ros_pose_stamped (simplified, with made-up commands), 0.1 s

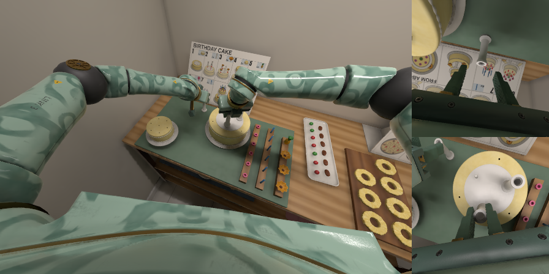R 507 -38 182, 33 9 -94, 24 -97 -1, 21. L 649 95 125, 62 -17 -77, 27 96 0, 50. Base. Camera 112 9 613, 53 7 -84, 12 -99 0
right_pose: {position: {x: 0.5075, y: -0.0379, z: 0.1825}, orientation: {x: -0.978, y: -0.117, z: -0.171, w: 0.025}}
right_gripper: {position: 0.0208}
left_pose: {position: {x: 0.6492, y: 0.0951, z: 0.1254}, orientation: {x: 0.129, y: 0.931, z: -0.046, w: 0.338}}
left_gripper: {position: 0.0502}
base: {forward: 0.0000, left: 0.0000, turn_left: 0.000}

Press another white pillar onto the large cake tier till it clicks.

right_pose: {position: {x: 0.5080, y: -0.0375, z: 0.1694}, orientation: {x: -0.978, y: -0.118, z: -0.173, w: 0.025}}
right_gripper: {position: 0.0000}
left_pose: {position: {x: 0.6493, y: 0.0950, z: 0.1253}, orientation: {x: 0.129, y: 0.931, z: -0.046, w: 0.338}}
base: {forward: 0.0001, left: 0.0002, turn_left: 0.000}
